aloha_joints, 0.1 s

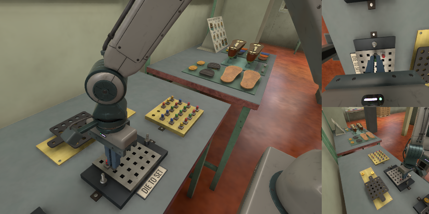R joints -4 34 24 118 -24 32 -51, 464 174 71, 0 0 -100, 100 10 0, 6. Torso joints 545. Base. Camera 208 360 448, 48 -69 -55, -78 -62 9
[-0.062, 0.592, 0.416, 2.066, -0.427, 0.564, -0.886, 0.05, 0.545, 0.000, 0.000, 0.000]

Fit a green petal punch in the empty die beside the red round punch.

[-0.067, 0.601, 0.409, 2.067, -0.434, 0.553, -0.880, 0.00, 0.545, 0.000, 0.000, 0.000]
